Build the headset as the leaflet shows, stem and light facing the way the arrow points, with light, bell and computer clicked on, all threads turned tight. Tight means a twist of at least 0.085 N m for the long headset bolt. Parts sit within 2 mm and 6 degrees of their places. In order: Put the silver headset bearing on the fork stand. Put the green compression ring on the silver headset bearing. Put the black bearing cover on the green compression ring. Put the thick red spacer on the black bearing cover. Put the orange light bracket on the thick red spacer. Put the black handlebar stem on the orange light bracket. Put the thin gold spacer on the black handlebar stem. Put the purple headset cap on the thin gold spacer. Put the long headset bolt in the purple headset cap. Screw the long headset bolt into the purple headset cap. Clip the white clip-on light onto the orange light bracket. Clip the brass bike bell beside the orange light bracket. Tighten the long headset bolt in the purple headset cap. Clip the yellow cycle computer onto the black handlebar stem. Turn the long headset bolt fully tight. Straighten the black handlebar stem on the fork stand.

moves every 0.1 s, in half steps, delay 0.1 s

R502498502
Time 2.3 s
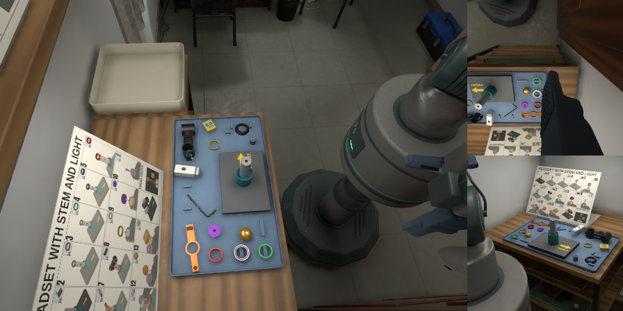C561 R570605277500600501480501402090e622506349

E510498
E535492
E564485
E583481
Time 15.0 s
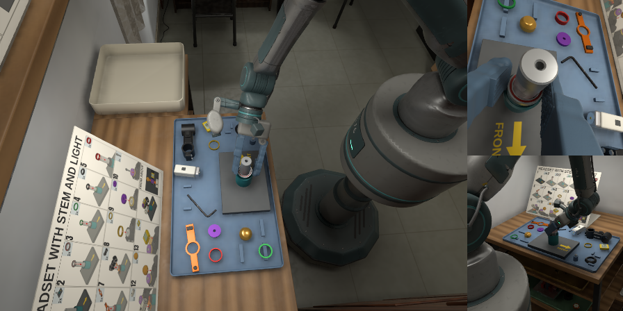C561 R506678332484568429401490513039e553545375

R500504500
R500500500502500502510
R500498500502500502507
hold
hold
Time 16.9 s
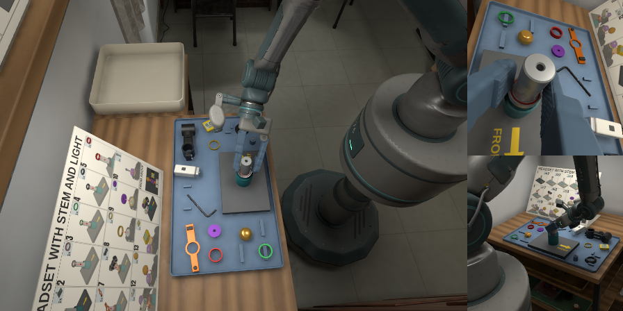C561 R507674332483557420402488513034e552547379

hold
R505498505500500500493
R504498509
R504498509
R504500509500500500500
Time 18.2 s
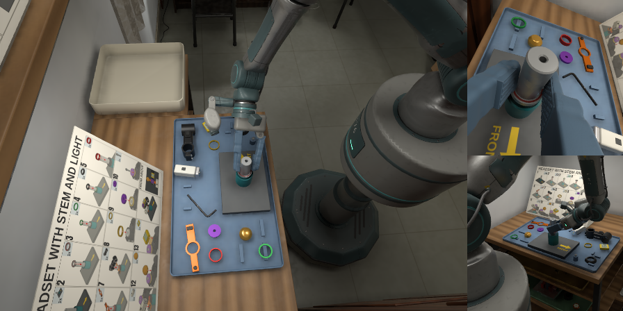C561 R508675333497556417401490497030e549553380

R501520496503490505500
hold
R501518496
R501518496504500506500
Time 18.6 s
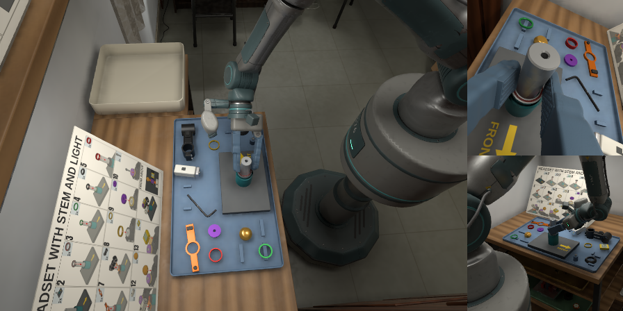C561 R508676333502555417401490492030e548554380

R501516496504500506510
R502510494
R503502493
R504488491
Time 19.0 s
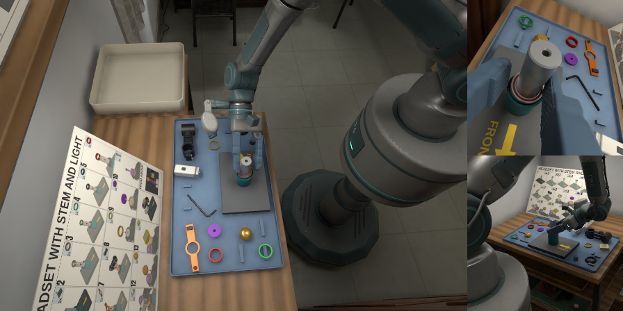C561 R507677333501556417401489492040e548553380

R504484491
R503486497501500503492
hold
hold
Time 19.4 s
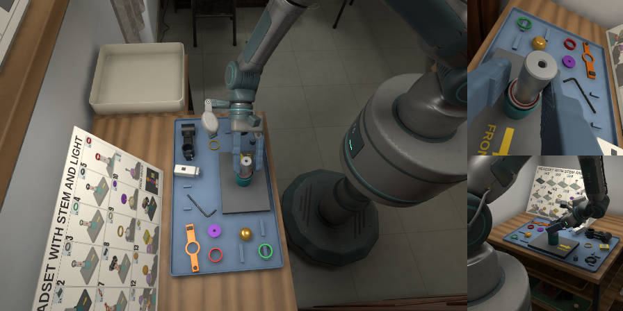C561 R507675332500557418401488492040e549551379

hold
hold
hold
hold
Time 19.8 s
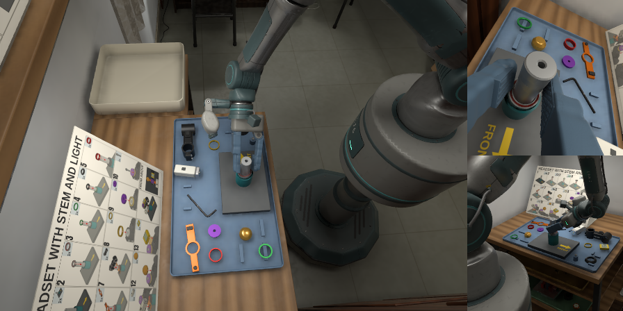C561 R507675332500557418401488492032e549551379

hold
R504500495500500504494
R506500492499500508500
hold
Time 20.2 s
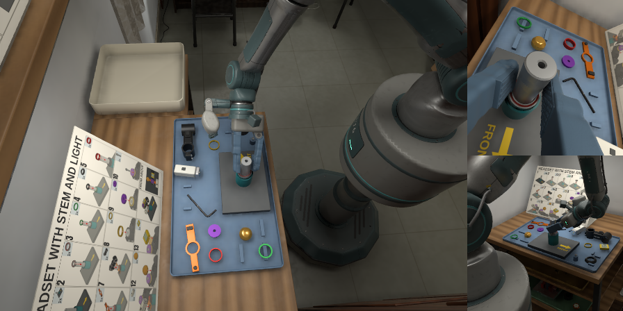C561 R507675332499557418401487492032e549551379

R506502492
R506506492
R505512494499502506500
R504516495499510506500
R502520496499518506500
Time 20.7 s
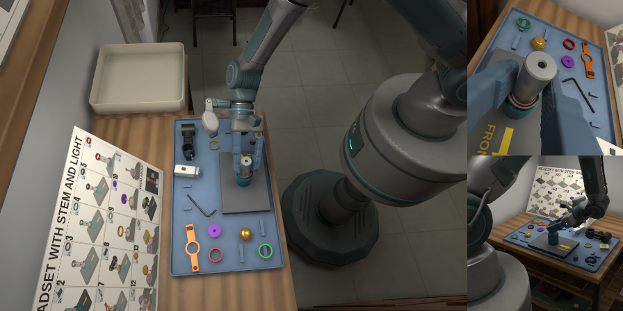C561 R507675332498557418401488494032e549551379

R501522496500522506500
R501522496501522504500
R501522496501518502500
R501522496499516504500
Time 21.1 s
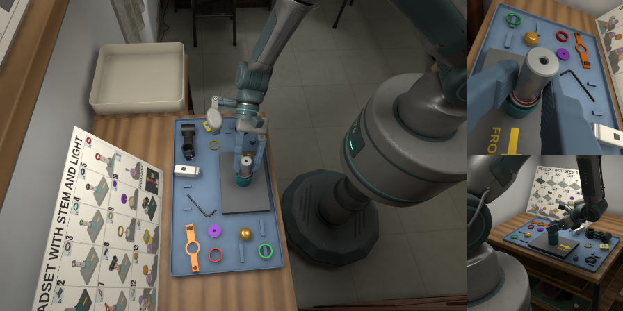C561 R507676332488557419401490508031e550550379

hold
R501518494501504506500
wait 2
R501510496503502506510
R501502496
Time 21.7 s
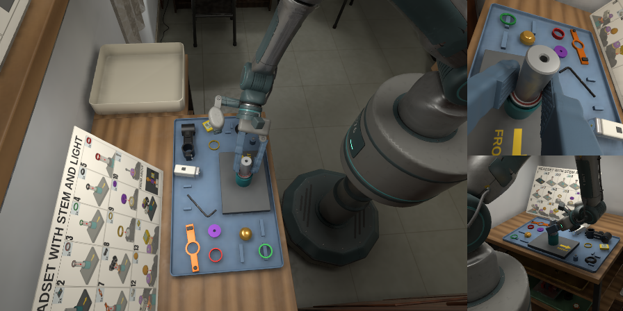C561 R507676333485556419401491512031e550550380

R502494498
R502488498
hold
R504492501500500502491
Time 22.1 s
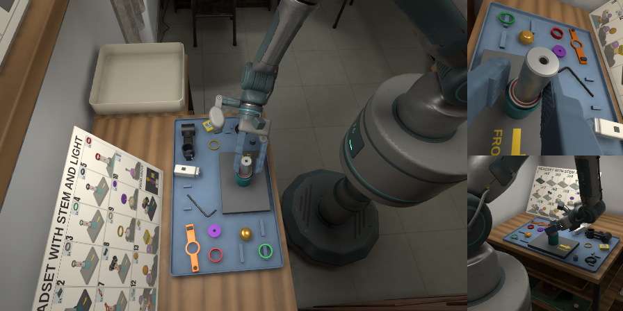C561 R507675332483557420402488513041e551548379

hold
R504496501
hold
hold
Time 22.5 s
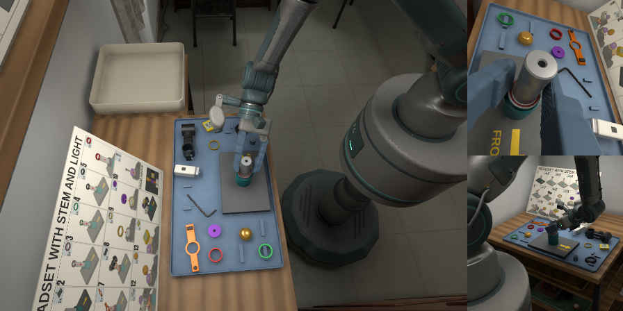C561 R507675332483557419402488513032e551548379

hold
R503498505500498500494
R504498509
R504498511500500500500
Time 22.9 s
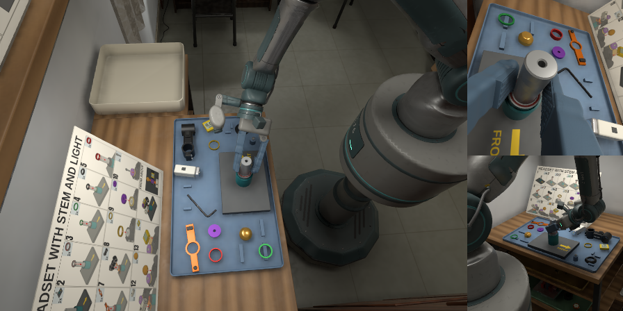C561 R507675332484557419401489512032e551548379

R504500511
R503504510502498502500
R503510508502496502500
R503514506501490504500
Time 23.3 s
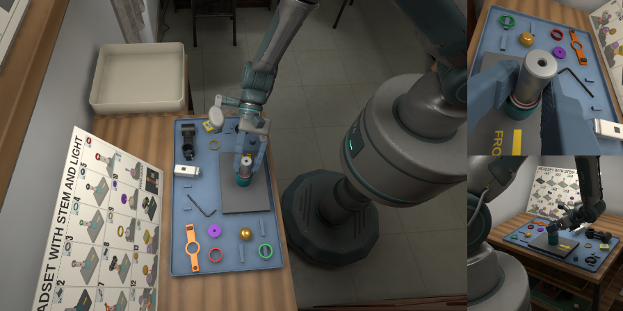C561 R507675332485556419401491512031e551549380

R504516504501482506500
R504518503503478506500
R502518500503480507500
R502518498503482507500
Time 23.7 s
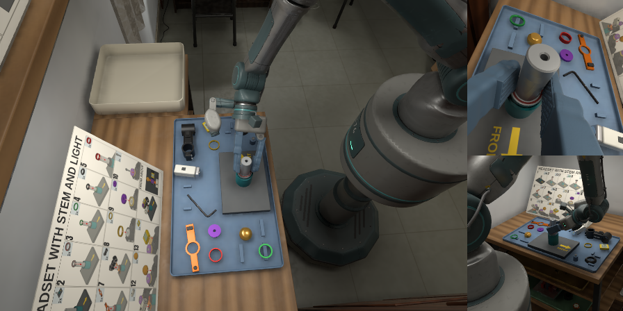C561 R508676333496556417400491499031e549553380

R502520499502484507500
hold
hold
hold
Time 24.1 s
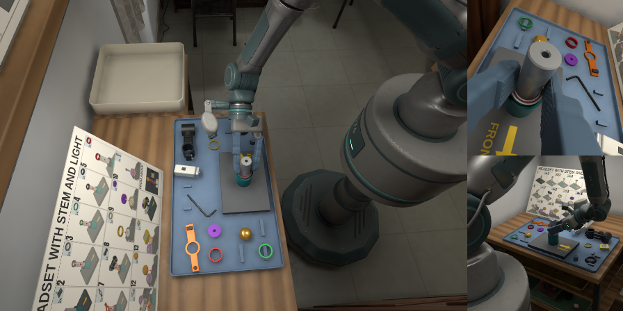C561 R508677333501555417401490492030e547554380

R501510496504498506510
R502504494
R502496494
R503490492
R502488494
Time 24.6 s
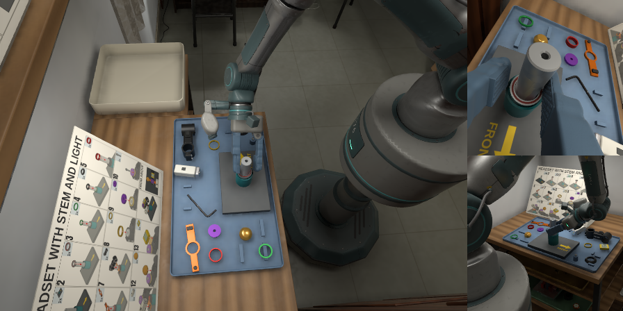C561 R508676332501557418401489491040e548553379

R503492499501500503491
hold
hold
hold
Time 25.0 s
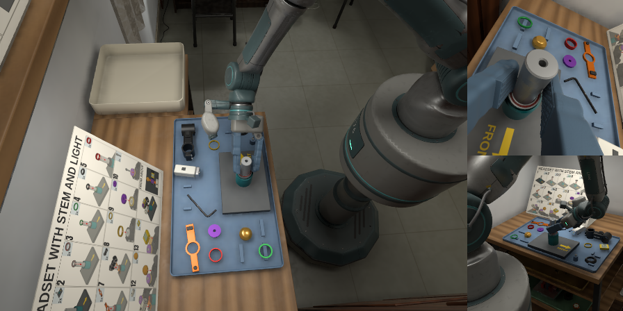C561 R507675331500557418401488491032e549552379

hold
R503498497500500500494
R503500493
hold
R503500493
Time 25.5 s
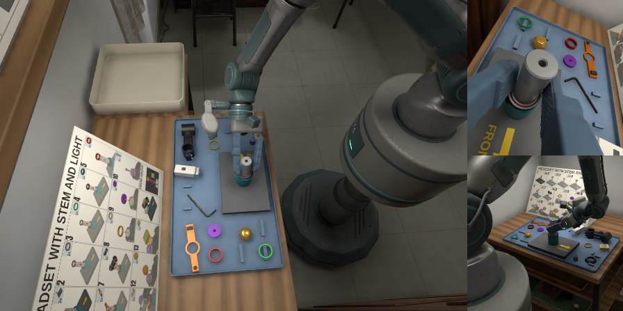C561 R508676331501557418401489491032e549552378

R503506493
R502510494499504504500
R501514496499510504500
R499518496501518504500
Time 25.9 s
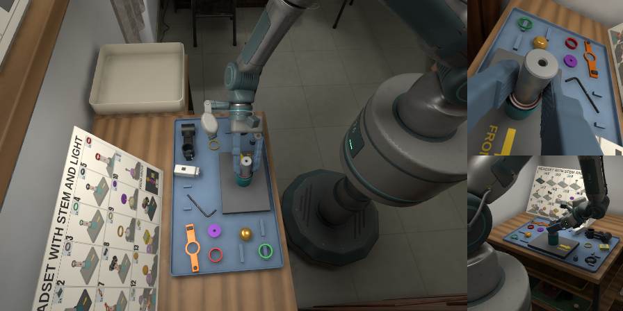C561 R508676332500557418401491494031e549552379

R499520497500522506500
R499522498500522506500
R499520498501518506500
R498520498501516508500
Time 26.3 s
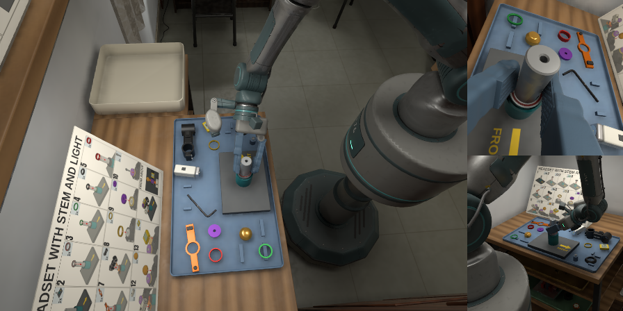C561 R507677332489557419401491507031e549551379

hold
R501520496501506508500
hold
hold
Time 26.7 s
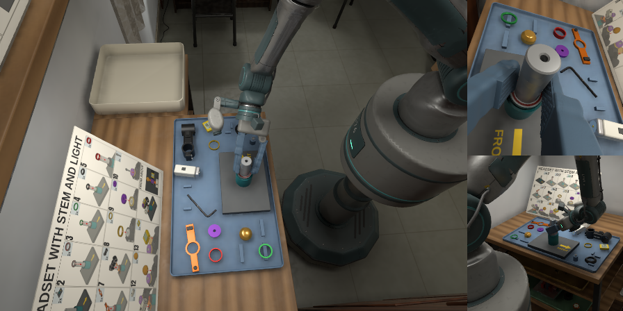C561 R507677332486557419401491511031e550551379

R500512496501502508510
R500504498
R502496500
R502486500
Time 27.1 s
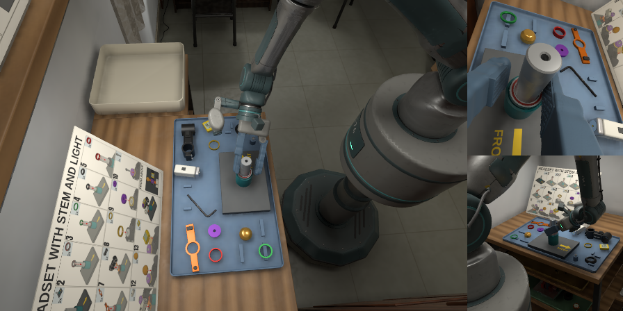C561 R507677332484557419401490512041e550550379

R502486500
R504492501502500502491
R504496501
hold
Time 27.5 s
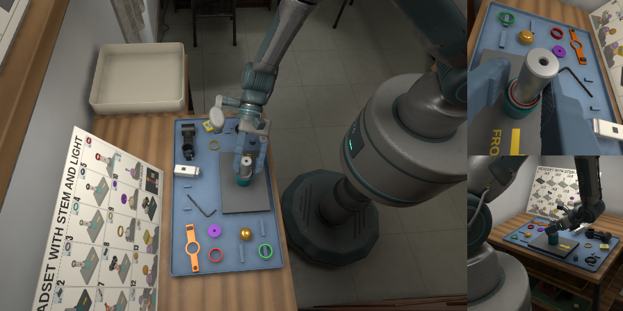C561 R507676332483557420401488512038e551549379

hold
hold
hold
R504504501498498502496
R504510499500496502500
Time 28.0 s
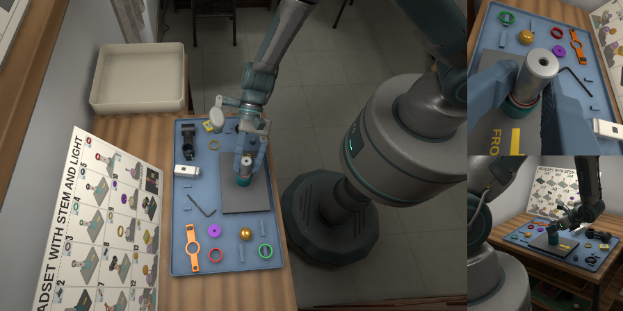C561 R507676332484556419401488511032e551549379

R503516496500492502500
R503522495502488502500
R504528493503486505500
R504526493503486507507
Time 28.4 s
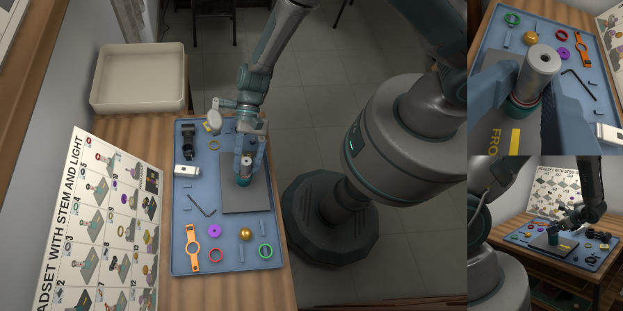C561 R507677332491556418401490504032e549552379

R502528492503488507500
R503528490502490507500
R503524490502494507500
hold
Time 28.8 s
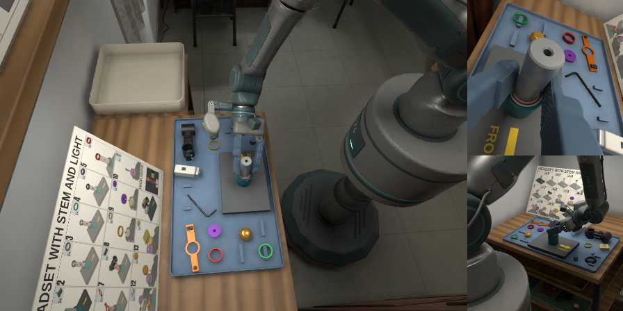C561 R507678332496556417401490498031e547554379

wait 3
R501512496502498507512
R502502501
R499492504
R499484508503500505500
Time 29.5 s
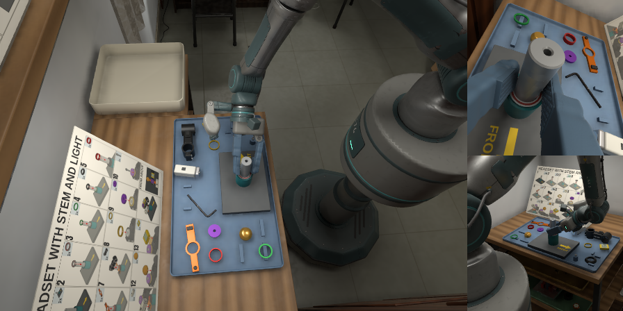C561 R507678332496556417401489497043e548554380

R499468527
R502458543
R502438537501496503500
R506420513502492501500
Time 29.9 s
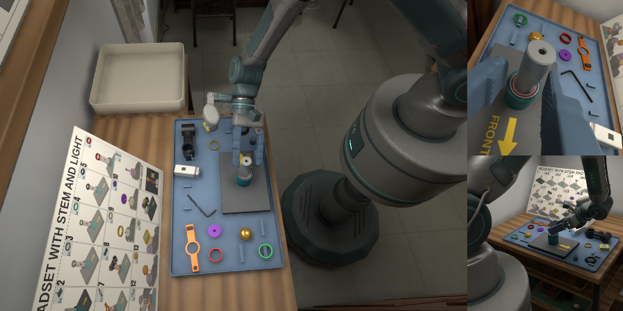C561 R507672338495557418401487497043e553547383

R512408479504488500500
R519412449504486500500
R523424425504484500500
R525442413504484500500
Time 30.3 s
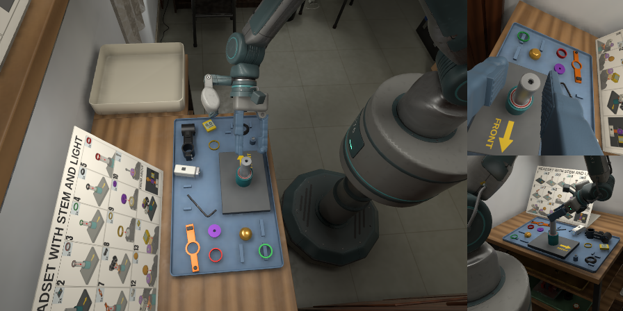C561 R509654332502559419402487488043e562534375

R527462404504482500500
R529480399506482501500
R530500397506482501500
R532518399504482502500
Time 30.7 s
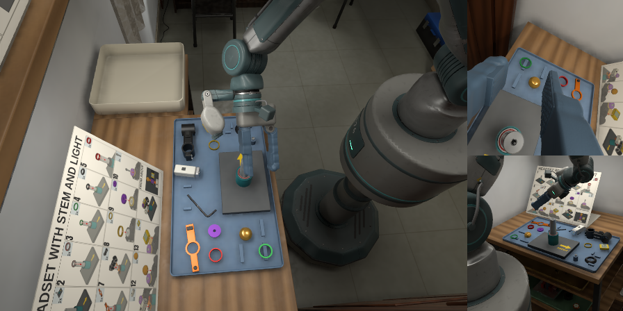C561 R515647309514564424404488473043e566531362

R528536406503482502500
R525552412505482503500
R524566423506482502500
R522578433503482502500
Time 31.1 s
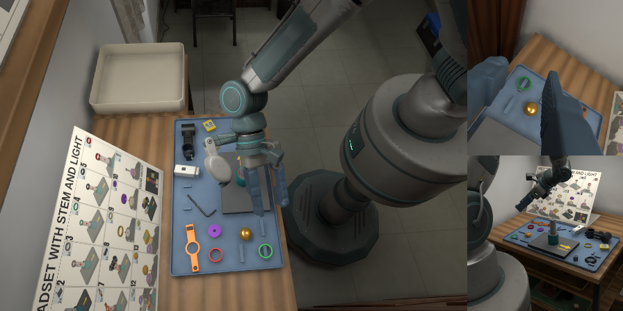C561 R520656291522566429409488461043e561537348

R519588447503484502500
R515596458503486502500
R511596470503488503500
R508592481503490503500
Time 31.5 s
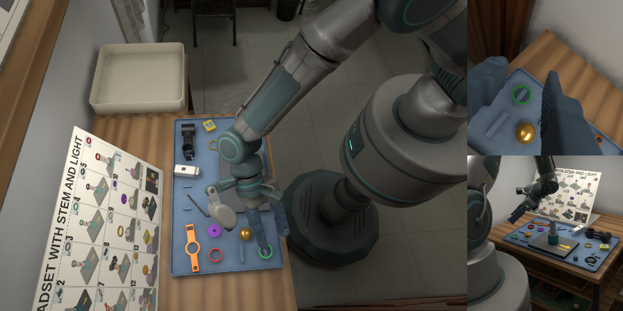C561 R523676280530569434414489450043e552552338

R505570491503492503500
R503544497
R501518501
hold
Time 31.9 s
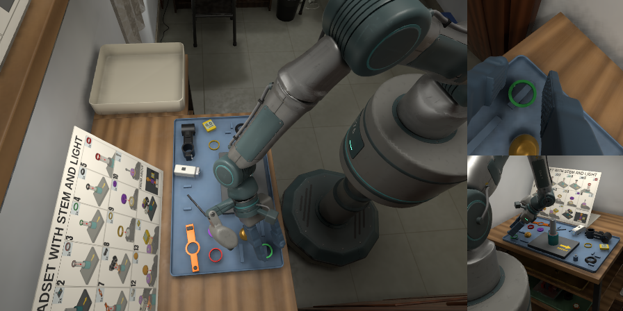C561 R524690278532570436417489446043e548561335

R501498501
hold
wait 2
R503508503499500501500
R503518503
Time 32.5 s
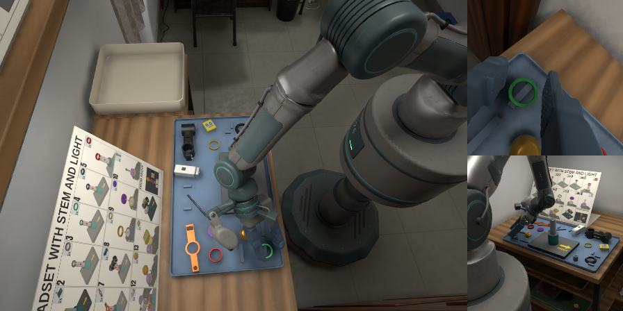C561 R524690278532570436417489446043e548561335

R503522503496500501500
R501518501
R501510501
R503502503
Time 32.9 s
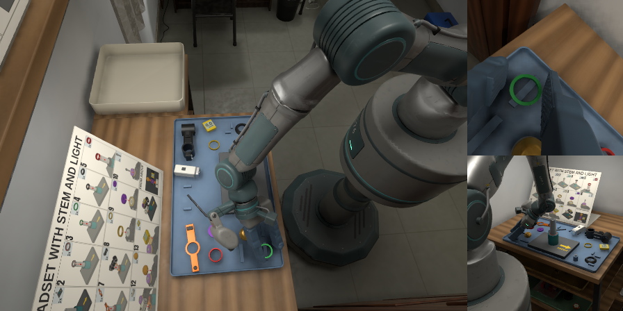C561 R524695278531569435417487446043e546565335

hold
R503496503500500500481
hold
hold
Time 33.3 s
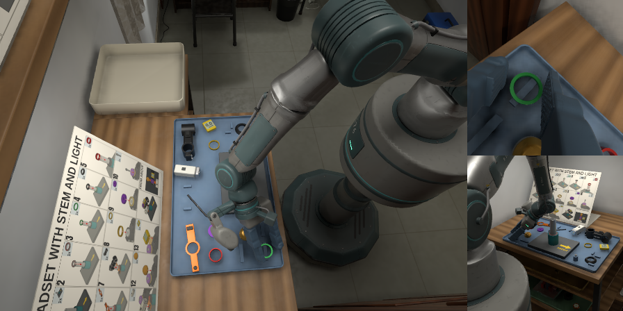C561 R524695279531569435417487446037e546565335

hold
R501496501
R501486501
R503474500
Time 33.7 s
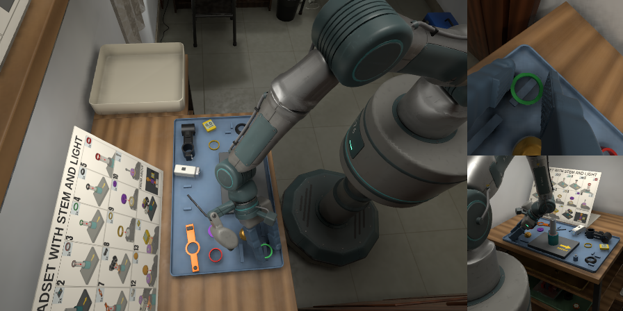C561 R524695279531569435417487446036e546564335

R504468501
R504468501
R501480501
hold
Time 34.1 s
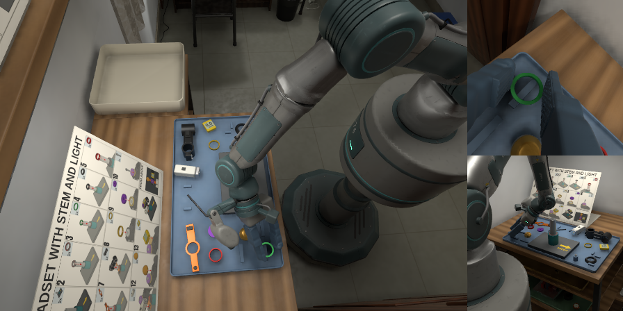C561 R524689278531569435417487446036e548560336

hold
hold
R501482504
R500466508500506500500
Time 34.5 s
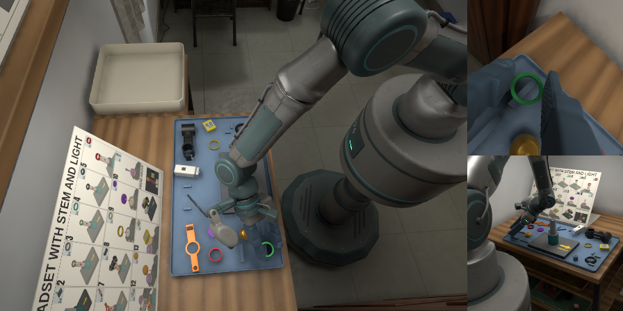C561 R524689278531569435417487446036e549559336

R494444525500516500500
R486430545500524500500
R481426566500532500500
R476432579500540500500
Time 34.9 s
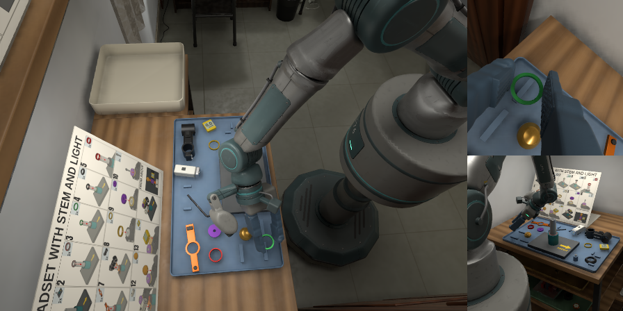C561 R521677285522569431410487458036e554547345

R473442586500544500500
R471448590500544500500
R472454593501544498500
R473458595501544498500
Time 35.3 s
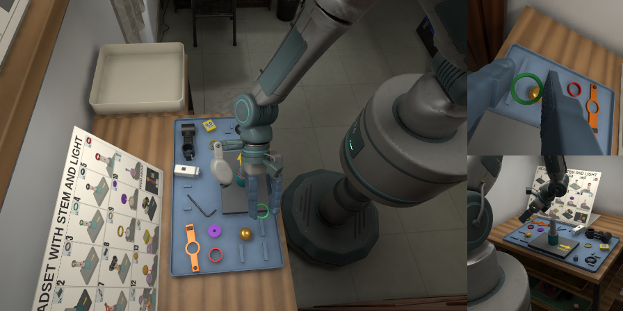C561 R515665303499569428401487489036e562535358

R474462596502544501500
R472466598502540500500
R474472594502534500500
R478480583500528500500
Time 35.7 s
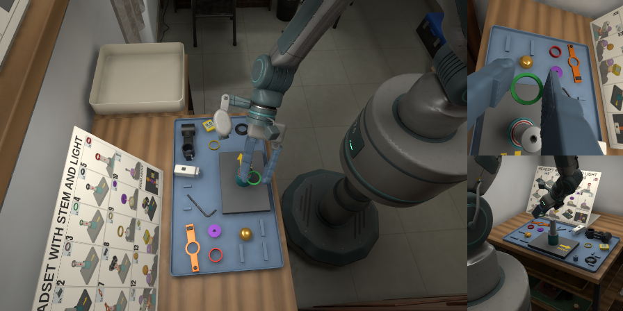C561 R509658324478569431403488519036e569527368

R487500552500516500500
R495516520
R498516502502502500500
hold
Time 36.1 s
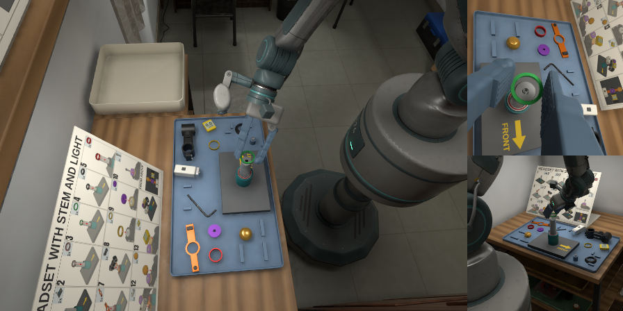C561 R506659333471569434405488529036e569528372

hold
hold
R504506500
R504514500500496500500
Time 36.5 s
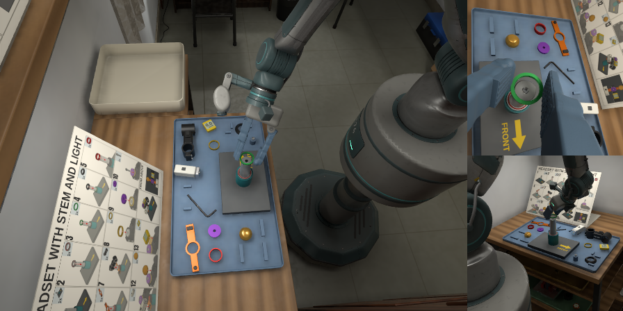C561 R506659333471570435405488529036e569528372

R504514498498490500500
R502510496498484500500
R502506498500482500500
R504504498500484500500
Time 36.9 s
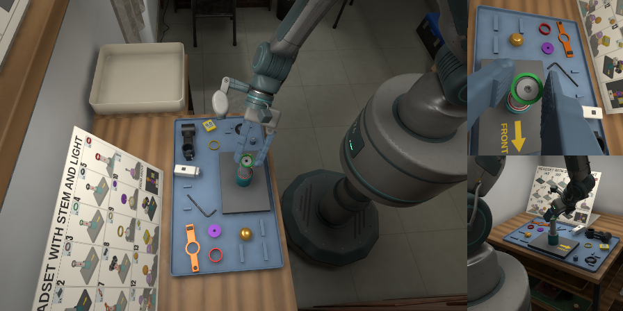C561 R506662333477569432403488521036e565532373

hold
hold
hold
R502510500
